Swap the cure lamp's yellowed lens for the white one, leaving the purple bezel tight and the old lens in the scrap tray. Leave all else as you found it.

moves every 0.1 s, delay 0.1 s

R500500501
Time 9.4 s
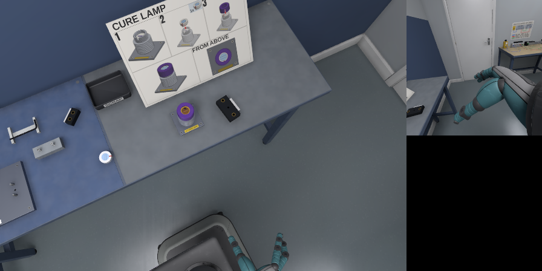C573 R527655242499562578600498503080t513490603i518589604m503590605e440674186

B505498500
B517493500
B531488500
B541484500
R501500503 B543483500
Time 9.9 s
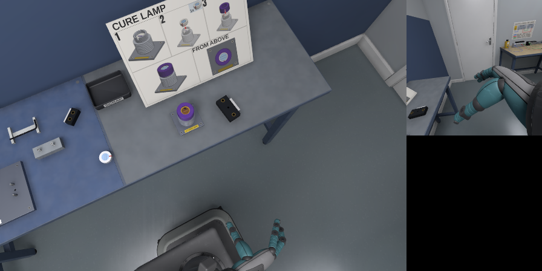C573 R526655251499562578600498503080t513490603i518589604m503590605e439674194

B538486500
B525491500
hold
hold
hold
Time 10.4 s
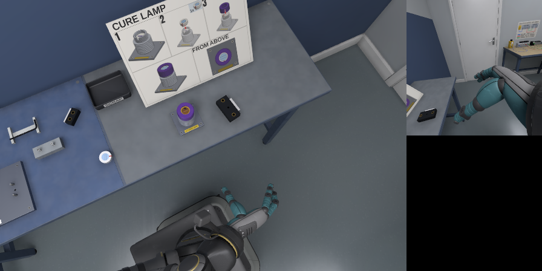C573 R524655266499563578600497503080t513490603i518589604m503590605e437674210

hold
hold
hold
hold
R501500502500500501500
R502501503500501503500
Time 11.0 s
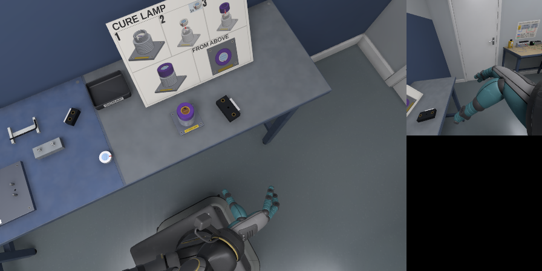C573 R524655266499562578600498503080t513490603i518589604m503590605e437674210

R503502504499501507500e505489494
R505504506498502511500e509482489
R507507509497503515500e515474485
R508509512495505519500e520468484
R509511516494507522500e527462484
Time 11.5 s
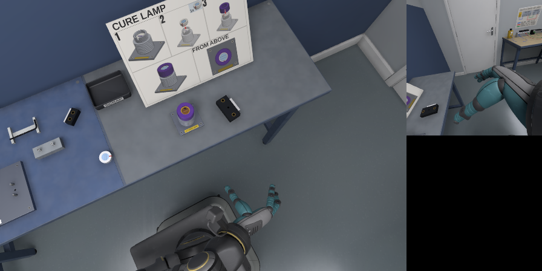C573 R526657268490564576599516499080t513490603i518589604m503590605e442665206

R510514519492508523500e533458485
R511516523490510523500e540455488
R510519527487511522500e547454493
R508521532485513520500e553454499
R506523536483514517500e556456507
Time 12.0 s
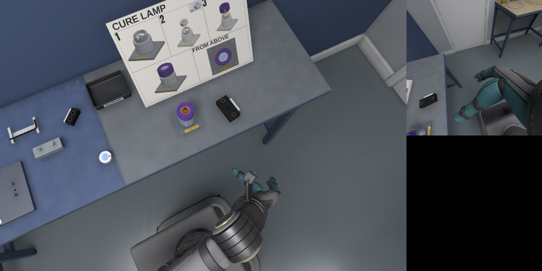C573 R530664277479570568587545481080t513490603i518589604m503590605e456649201

R503524542482510510500e559460515
R496523550481496500500e560466521
R486521559481475489500e557473525
R473518565482458482500e550480530
R462517567485449479500e541485535
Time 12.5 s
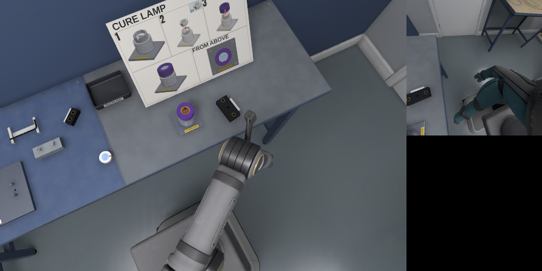C573 R526676300473589538591536480080t513490603i518589604m503590605e486630212

R452517566487448479500e531490538
R445518561490450480500e521494540
R441518553492454481500e513498538
R440517544494458483500
R444516535495464486500
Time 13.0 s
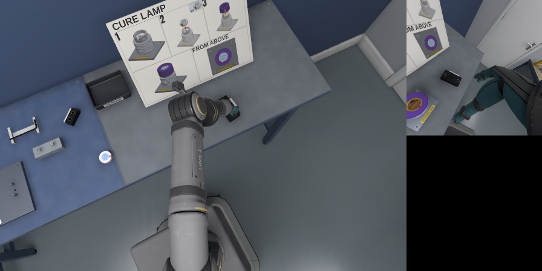C573 R505683323485599507591510541080t513490603i518589604m503590605e495627227

R451514526497470489500
R462511518498478491500
R474507511499485494500
R486504506500492497500
hold
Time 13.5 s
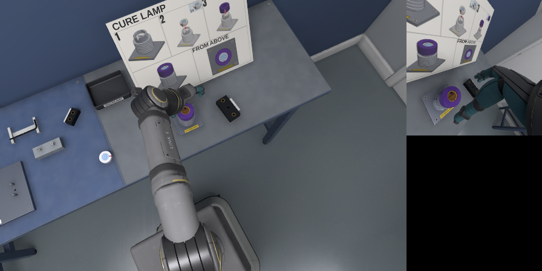C573 R487689332500600500570500572080t513490603i518589604m503590605e495628238

hold
hold
hold
hold
hold
R501500501
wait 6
R500501501500509500500t500505501i500495501m500495500
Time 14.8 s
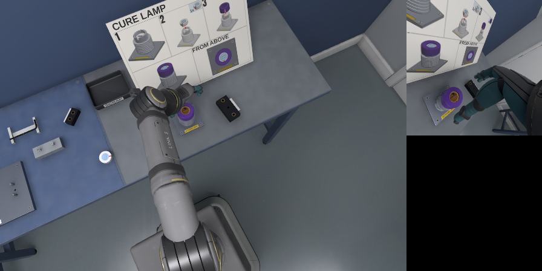C573 R486689332500600500569500573080t513490603i518589604m503590605e495628238

R500504502499519500500
R500507503499532500500t500504501i500495501m500495500
R500510503500540500500t500505501m500499500
R500511503500546500500t500510501i500495501m500498500e487515542
R500512503500549500500t500503500i500499500m500499500e485520544
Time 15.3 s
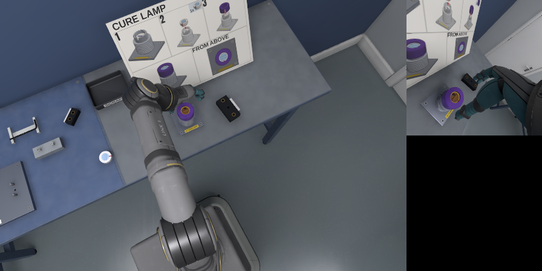C573 R486692333500600500592500540075t513496605i518583606m503585605e492631251

R499513503499549499500t500498500i500501500e486524545
R500514503499549499500t500495499
R500514503500547499500
R500515502500544499500
R500518501500536500500
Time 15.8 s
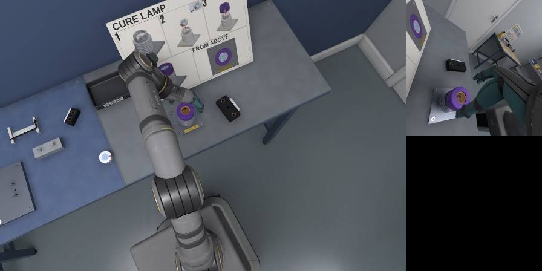C573 R486697334500600500594500465075t513496605i518584606m503584605e487643269

R500522501500528500500
R501524501500520500500
R501523500500515500500
R500515500
R500507500500504500500
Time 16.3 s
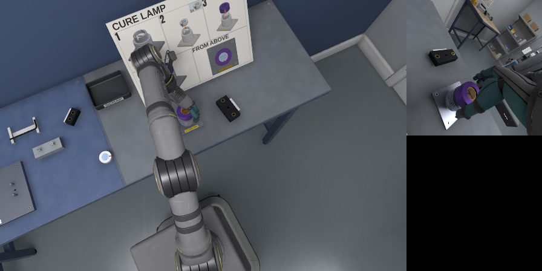C573 R486707334500600500574500433075t513496604i518584606m503584605e486650276

hold
hold
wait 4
R499499499t500507500i500495500m500494500
R498499497501500501500t500512500i500490500m500489500
Rt500513500i500490499m500488500
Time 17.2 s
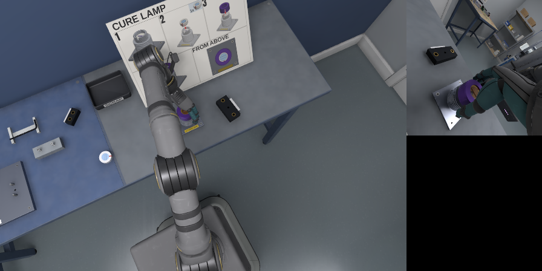C573 R486708334500600500573500432069t513499604i518581606m503581605e486650276

Rt500512500i500491499m500488500
Rt500506500i500491500m500495500
Rt500501500i500494500m500495500
Rt500505500i500497500m500498500
R500500500t501517498i500491499m500495499
Rt502529494i499484498m500492498
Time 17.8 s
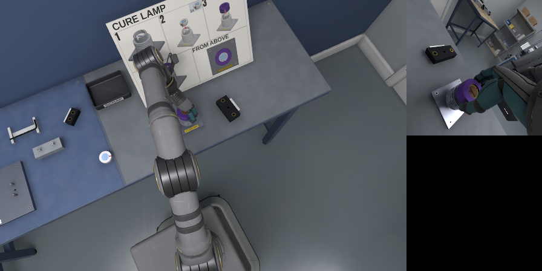C573 R485708334499600500573501432046t513510604i518569605m503569605e486649275

Rt502532493i499481497m500490498
Rt502532492i499480497m500489498
Rt503531492
Rt503529493
R501500500500499500500t503527494i499483497m501491498
R501500500500494500500t502524495i499485498m501492498
R501500500500487500500t502521496i500487498
R501500500500475500500t501518497i500488499m501494499
R501500500500463500500t499517497i500489499
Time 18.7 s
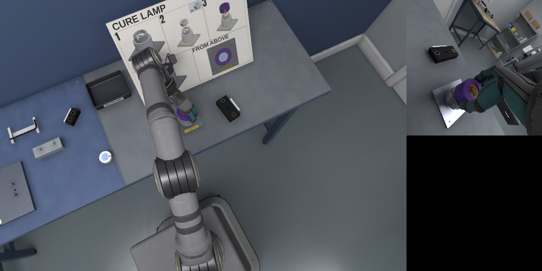C573 R485708333499600500579501439046t515510605i517569605m503568605e486647273

R501500501500450500500t496517497m501495499
R500500501500441500500t494519497i501488499m501494499
R500500501500436500500t493523496i501485498m501493499
R500500500501435500500t495525495i501484498m501492499
R500500500501435500500t499527494m501491498
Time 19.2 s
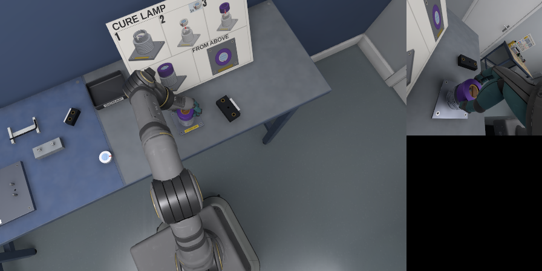C573 R485708334499600500599501517046t513510604i518569605m503569605e490634256

R500500499501435500500
R501500499500436500500t501526495
R501500499500438500500t502525495
R501500499500447500500
R501500500501456500500t502523496i499485498
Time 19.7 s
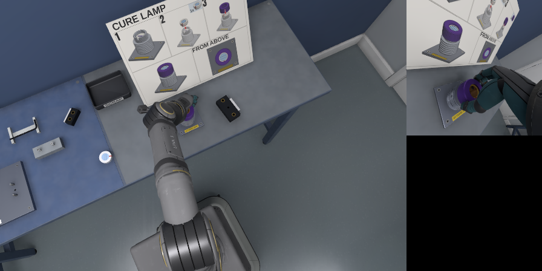C573 R485708333500600499539501592046t512511604i519569605m504569605e495628239

R501500500500462501500t501522496
R501500500500465501500t501521496i499486498m500491499
R501500501500465501500
R501500501500465501500
R501500501500464501500
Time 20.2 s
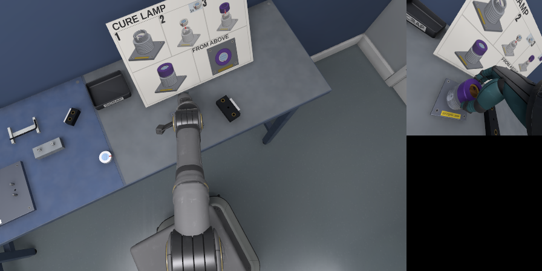C573 R485708333500600500481501598046t512511604i518570605m504570605e497628238

R500500501500458501500
R500500501500448501500
R500500501500439502500e522513539
R500500502500435502500
R500500501499434502500
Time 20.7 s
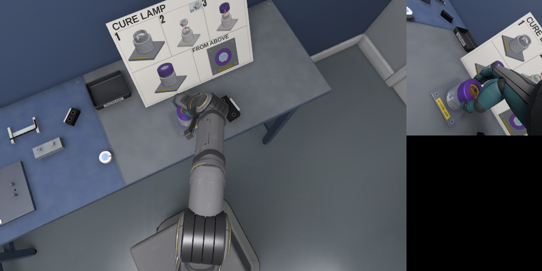C573 R485708333501600500424501566046t512511604i518570605m503570605e501630247

R500500501499435501500
R500500501499435501500
R499500501499435501500
R499500501499435501500
R499500501499435500500
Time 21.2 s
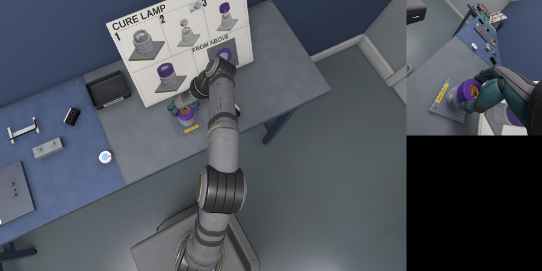C573 R486708333500600501405500470046t513510604i518569605m503569605e509643268

R499500500499449500500
R499500500499471500500t501521496i499486498
hold
hold
R500500500
